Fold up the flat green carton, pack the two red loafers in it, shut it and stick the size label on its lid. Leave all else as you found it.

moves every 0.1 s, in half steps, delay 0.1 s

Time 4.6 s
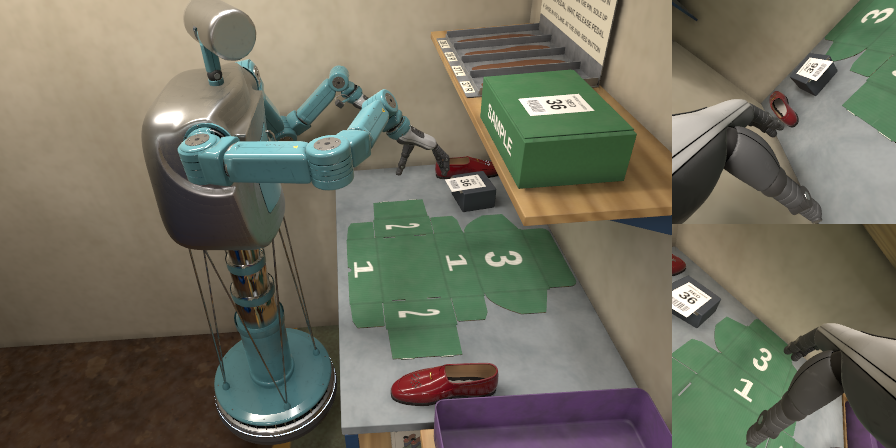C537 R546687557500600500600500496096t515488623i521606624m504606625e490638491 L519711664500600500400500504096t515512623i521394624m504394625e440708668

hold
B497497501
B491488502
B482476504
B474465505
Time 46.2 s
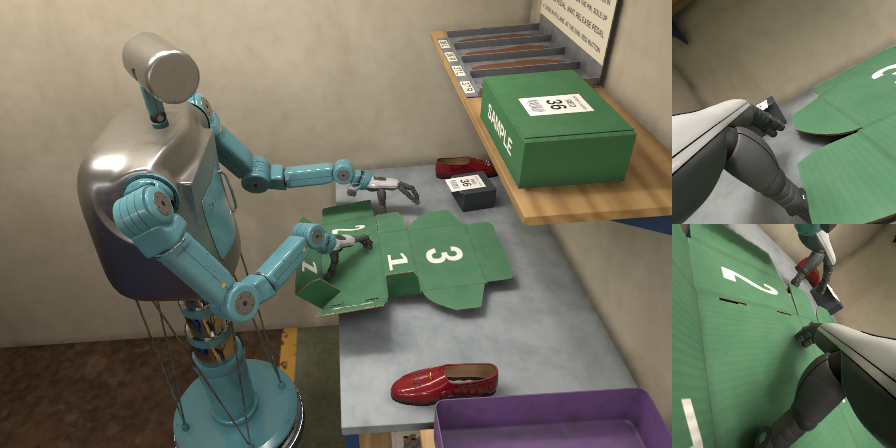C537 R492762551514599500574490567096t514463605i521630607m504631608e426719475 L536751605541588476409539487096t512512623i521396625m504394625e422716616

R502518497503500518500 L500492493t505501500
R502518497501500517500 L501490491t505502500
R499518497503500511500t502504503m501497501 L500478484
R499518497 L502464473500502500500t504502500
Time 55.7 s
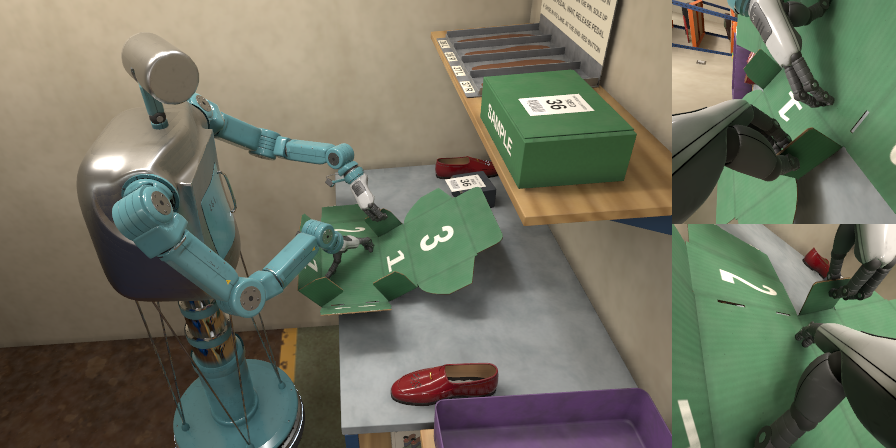C537 R492762552502600502574497567096t515463605i521630607m504631608e430716477 L519740581558581508487499599000t516461625i522448621m504447621e430701637

Lt500501500i500498500m500498500
Lt500501499i500498500m500497500
Lt500501499i500497500m500497500
Lt500512499i501488502m500489502
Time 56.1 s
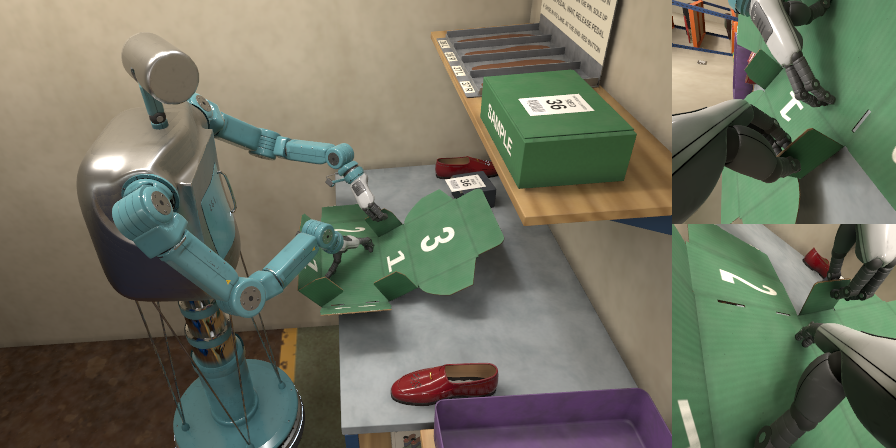C537 R492762552502600502574497567096t515463605i521630607m504631608e430716477 L519740581558581508487499599003t516463624i522446621m504444621e430701637

Lt500517500i500480503m500483503
Lt500520500i499476503m500482503
Lt499519500i499476502m500480503
Rt502507506 Lt499519500i499478501m500478502
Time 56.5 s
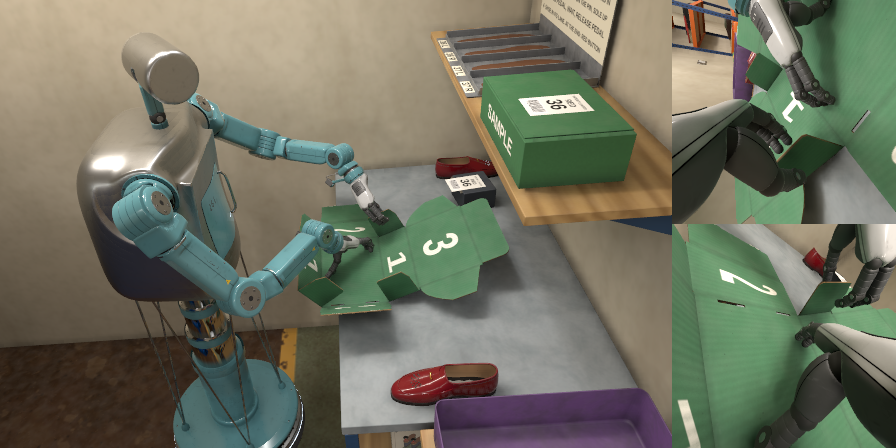C537 R492762552502600502574497567096t515463605i521630607m504631608e430716477 L519740581558581508487499599048t515484624i522419625m504423625e430701637

Rm499496503 Lt500519500i499482501m500477501
Lt501515501i500482499m500479500
Lt500517498i500483495m500481497
Lt500518495i500483492m500484494
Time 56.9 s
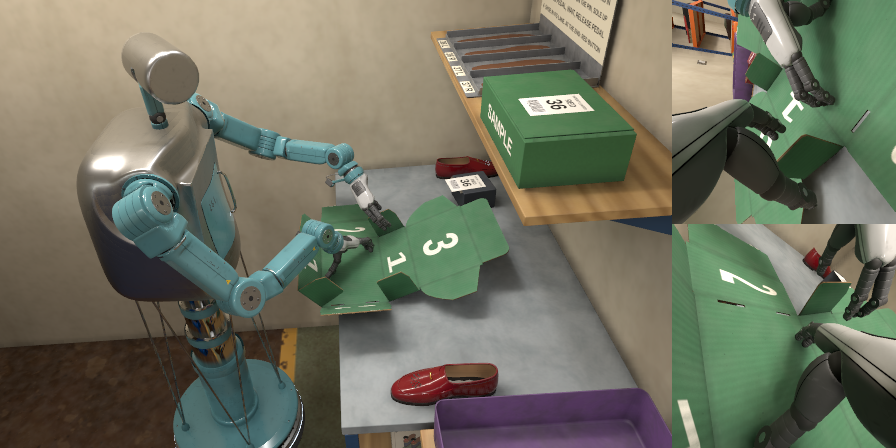C537 R492762552502600502574497567096t515463605i521630607m504631608e430716477 L519740581558581508487499599091t515504625i521397625m504398626e430701637

Lt500518492i499485491m500486492
Lt501518490i500483488m500483488
Rt502508506 Lt498517488i500485489m500484488
Lt499513489i500490492m500489491
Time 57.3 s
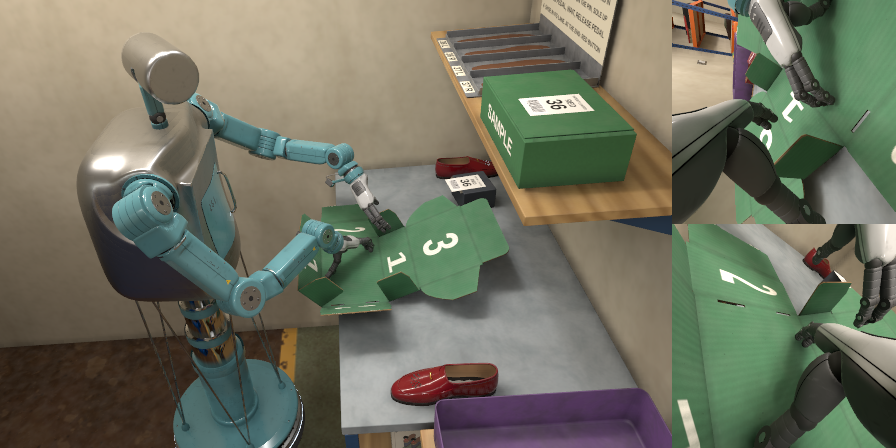C537 R492762552502600502574497567096t515463605i521630607m504630608e430716477 L519740581558581508487499599096t516526616i521377613m504378615e430701637

Lt500507493
Lt501503496
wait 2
Rt501508506
L499498502
L495490501
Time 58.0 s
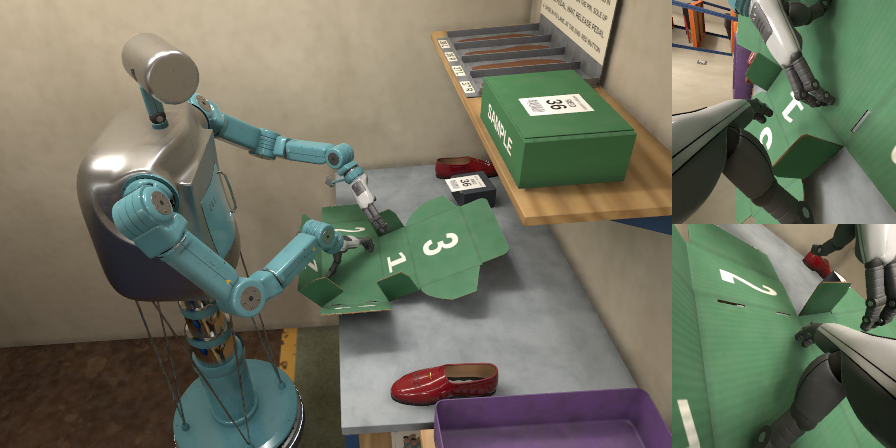C537 R492763552502600502574497567096t515463605i521630607m504630608e430716477 L519740581558581508487499599096t515536606i521370607m504370608e430701637

L487478499
L476464497
L474460496495494504500
L480470498489484510500
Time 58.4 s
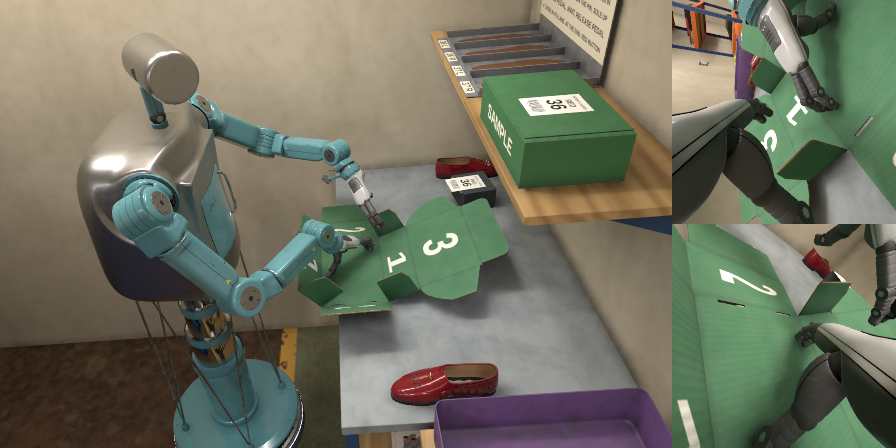C537 R492763552502600502574497567096t515463605i521630607m504630608e430716477 L516735580558581508487499599096t515536606i521370607m504370608e428700639

Rm500496503 L492484498485478517500
L500494500483474520500
L506498501481474521500
L506500501481472521500
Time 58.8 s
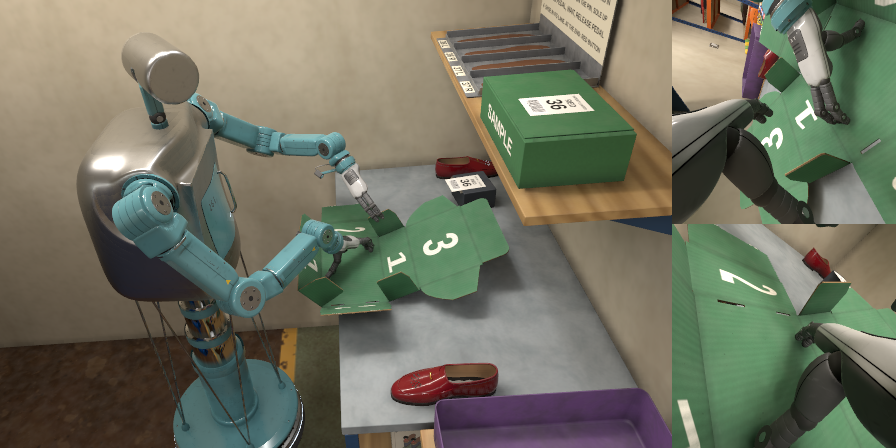C537 R492763552502600502574497567096t515463605i521630607m504630608e430716477 L513730580548587508473506596096t515536606i521370607m504370608e428700639

L508500502482472519500
L506502501482474519500
Rm499496503 L508502502482474519500
L510504503481474521500
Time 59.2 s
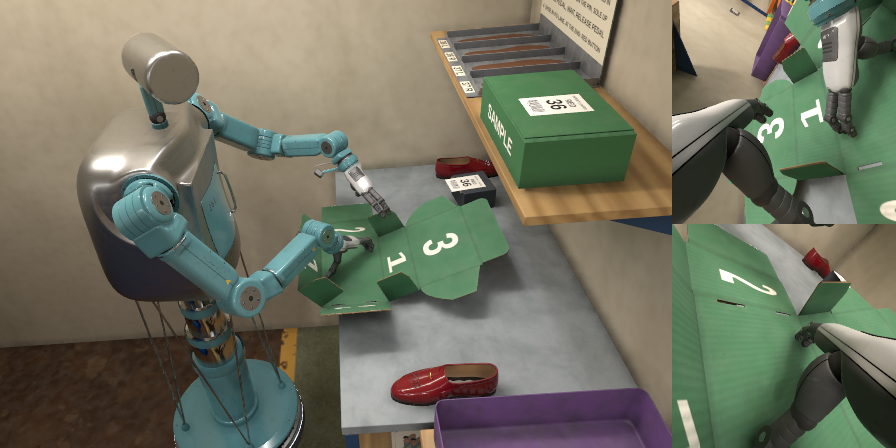C537 R492763552502600502574497567096t515463605i521630607m504630608e430716477 L513730580532595502451515586096t515536606i521370607m504370608e428702637

L510506503481472521500
L509506505482472519500
L510508506482474519500
L510508506481474521500
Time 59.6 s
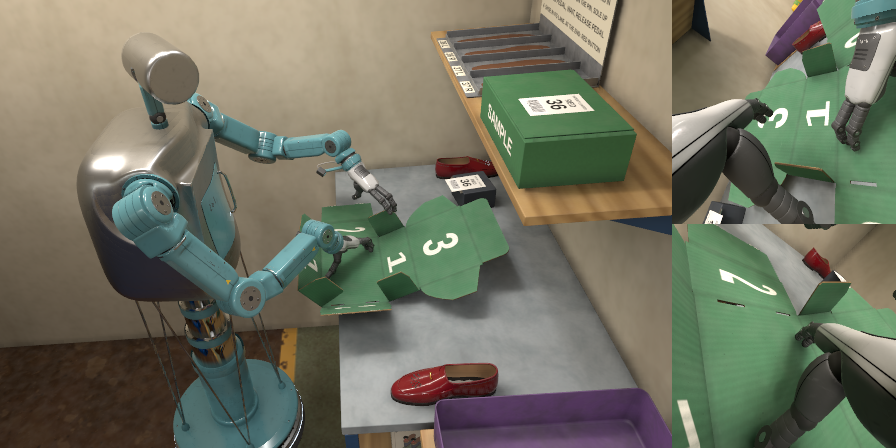C537 R492763552502600502574497567096t515463605i521630607m504630608e430716477 L514731580520598495435517574096t515536606i521370607m504370608e429703635

L509510508479474520500
Rt502507506 L509510508479474520500
L508510510481474521500
L508508510481476521500
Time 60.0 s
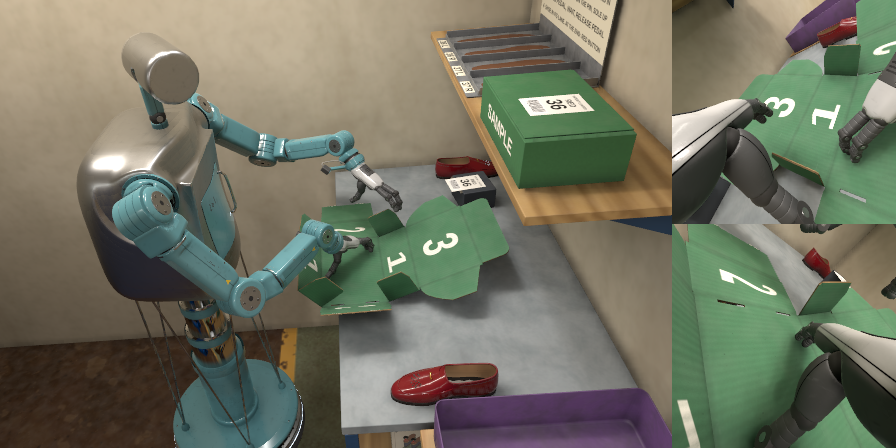C537 R492763552502600502574497567096t515463605i521630607m504630608e430716477 L515733581506598481418516555096t515536606i521370607m504370608e429705632

L507510509481476521500
L507508509481474521500
Rm499496504 L506508506481474521500
L505508508481474521500
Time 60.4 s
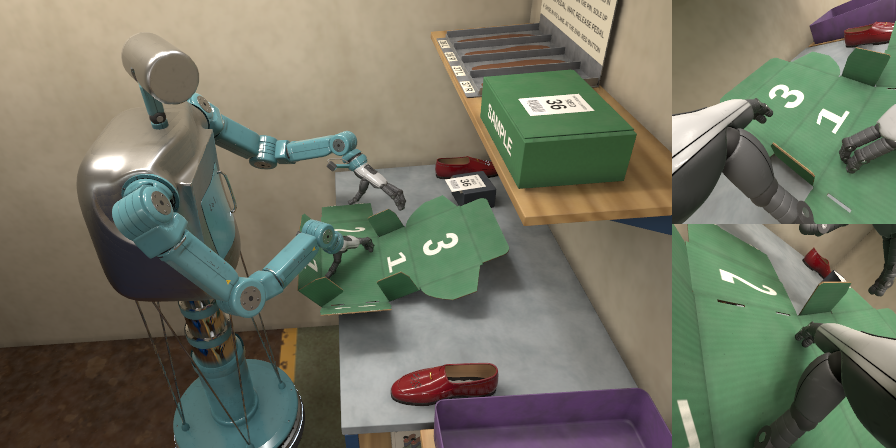C537 R492763552502600502574497567096t515463605i521630607m504630608e430716477 L515734582496595468408509537096t515536606i521370607m504370608e429706631

L503508507482476522500
L506506506482476522500
Rm499496503 L504508505481474521500
L504508505481474521500
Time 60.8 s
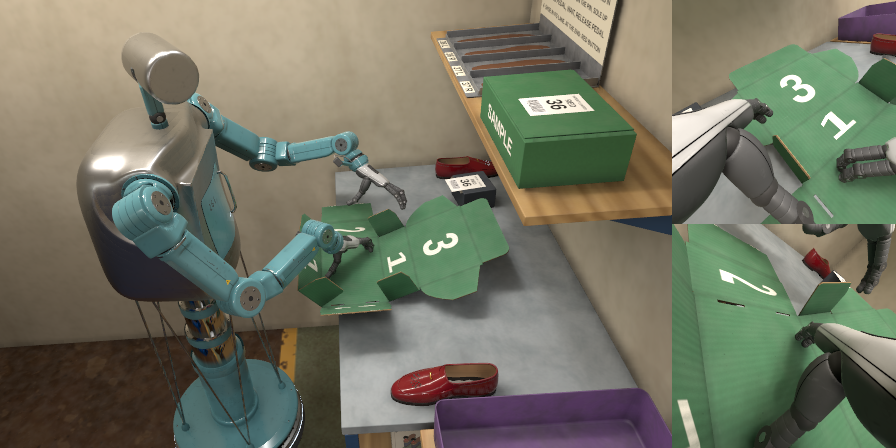C537 R492762552502600502574497567096t515463605i521630607m504630608e430716477 L515735583488588454402497520096t515536606i521370607m504370608e429707629

L501508505482474522500
L502506504482474522500
L502508504482474522500
L502506504481476521500
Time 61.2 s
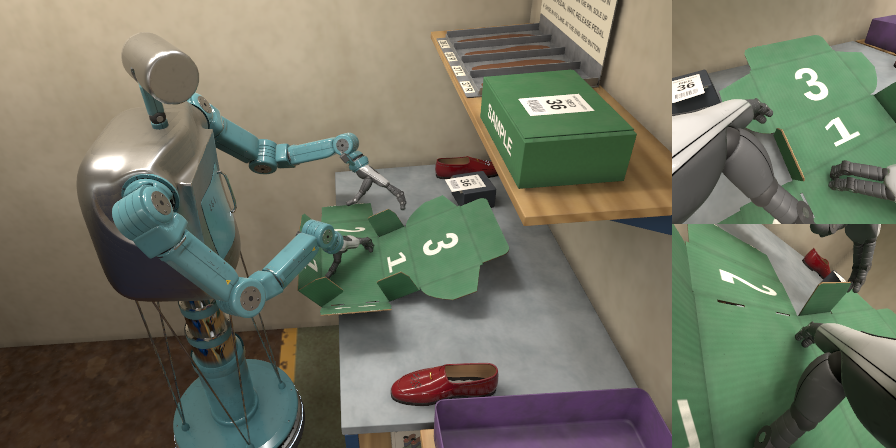C537 R492762552502600502574497567096t515463605i521630607m504630608e430716477 L515736583486580442401485504096t515536606i521370607m504370608e429708628

Rt502508506 L502506504485480517500
L502504501492490509500
hold
hold
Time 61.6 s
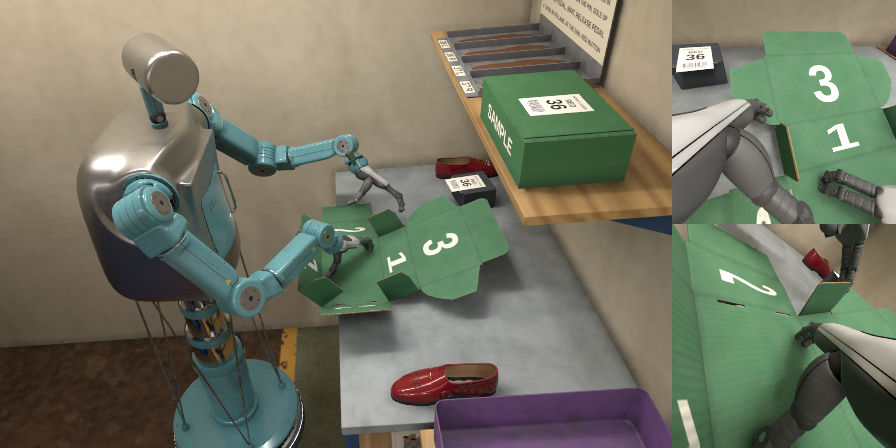C537 R492762552502600502574497567096t515463605i521630607m504630608e430716477 L515736583486572432404474493096t515536606i521370607m504370608e428709627

hold
L494504490
L486506477
L480508472
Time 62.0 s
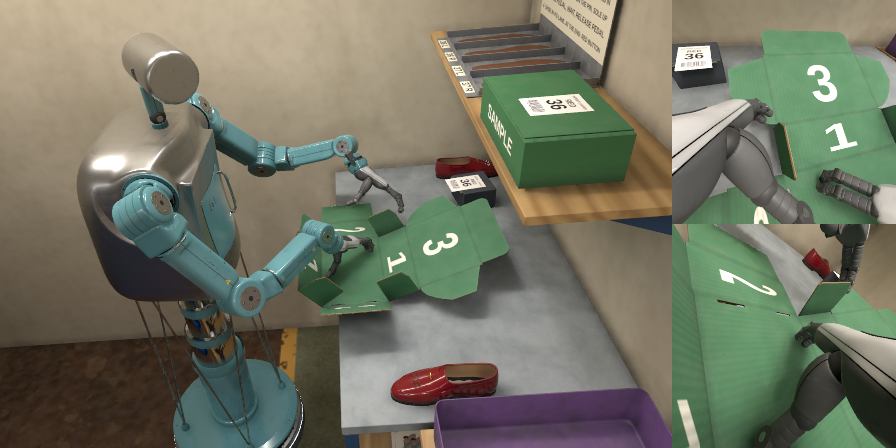C537 R492762552502600502574497567096t515463605i521630607m504630608e430716477 L514736582485572432404474493096t515536606i521370607m504370608e428709627

Rm499496502 L479506476
Rt502507506 L474500482
L469494489500502500500e474512501
L461492495500504500500
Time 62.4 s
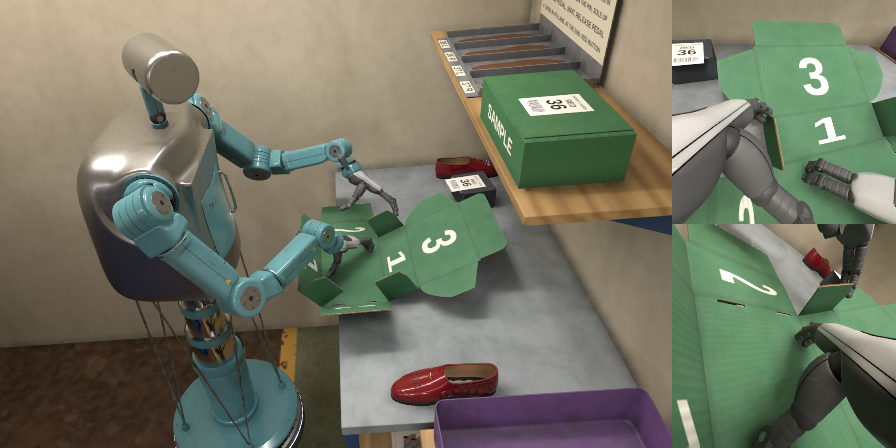C537 R492763552502600502574498567096t515463605i521630607m504630607e430716477 L508736577486572432404475493096t515536606i522368606m504369608e422712626

L455490497500506500500i499502501
Rm499496504 L452492499499508502500i498503501
L452496499500510500500i498504502
L450502498501510498500i497504502
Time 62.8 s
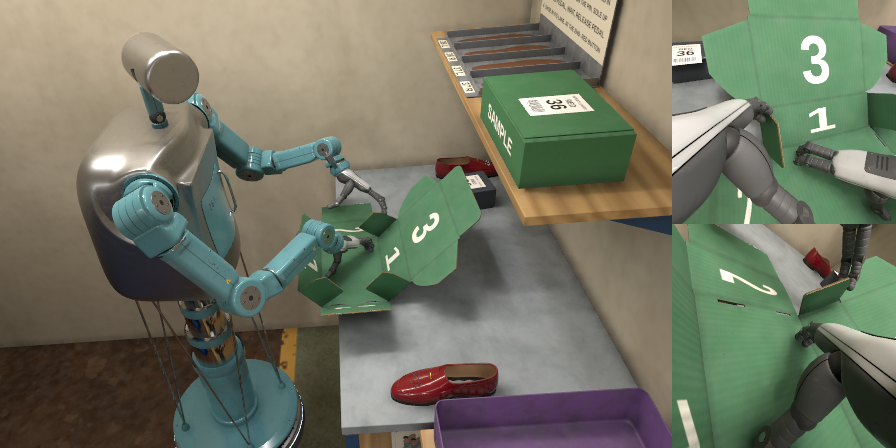C537 R492763552502600502574498567096t515463605i521630607m504630608e430716477 L499733577484572432403476497096t515536606i523369606m504369608e417714628

L448506497501508498500m501501501
L449514495501506498500i497503502
Rt501508506 L453520493500504496500
L457524493501504494500m501502501
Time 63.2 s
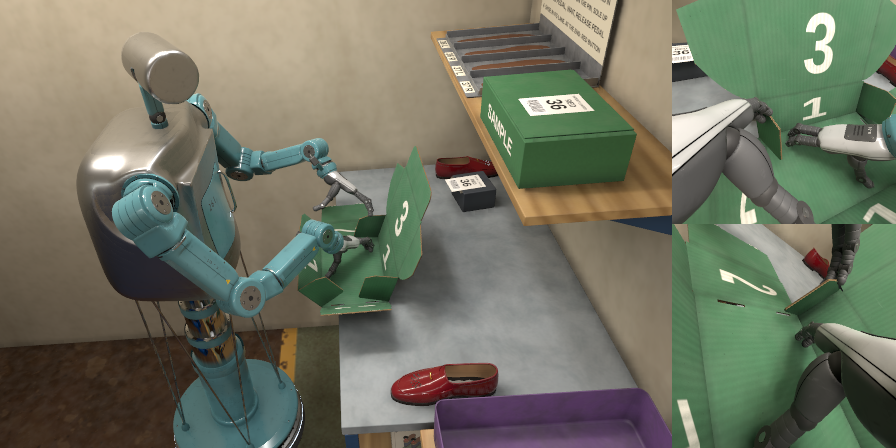C537 R492763552502600502574497567096t515463605i521630607m504630608e430716477 L489735576484574434402479501096t515536606i522370606m504369608e408715632

L462524494500502493500
L466526494500500493500i498504503
L473526495501500494500i498504503
L485518498m501500500
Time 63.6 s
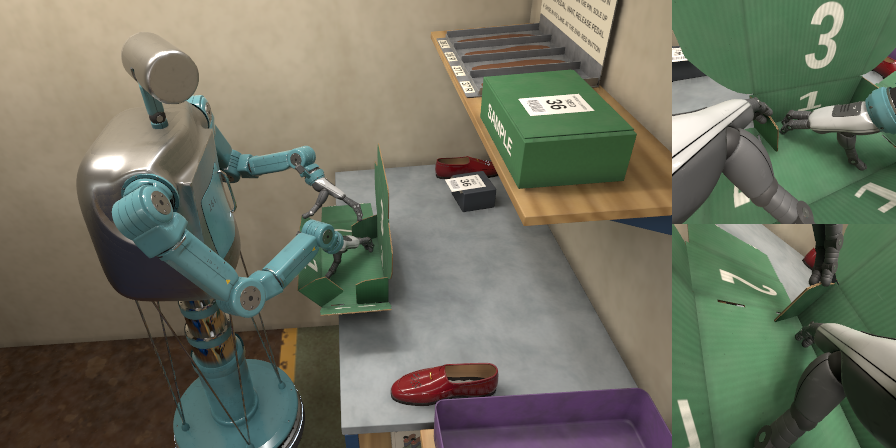C537 R492763552502600502574497567096t515463605i521630607m504631608e430716477 L480739575489575435401487501096t515536606i521370606m504371609e395717633

hold
Rt502507506 L502508501
L503508499501500503500i497503502
Lm501499500
hold
